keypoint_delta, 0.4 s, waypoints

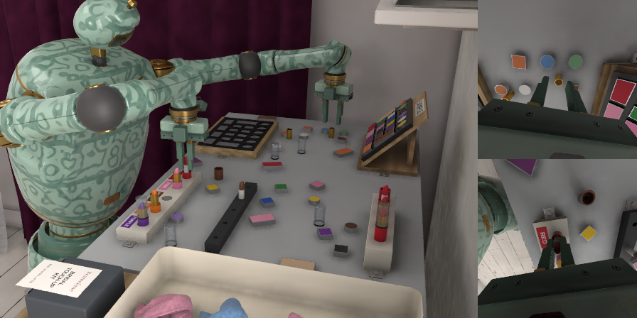R -134 528 1212, 0 100 0, 98 0 -22, 12. L 297 532 1577, 1 100 1, 86 0 -50, 34. Base. Camera 590, 0 39 92, 100 0 0

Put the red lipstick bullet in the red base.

R500509500504501499495501501 B500500500
